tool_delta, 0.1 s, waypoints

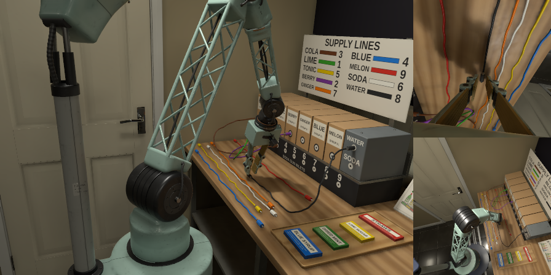R 214 588 1343, -13 94 31, -93 0 -38, 25. Base. Camera 638, 1 32 95, 100 -2 0

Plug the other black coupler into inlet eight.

R508500520501500502500 B500500500
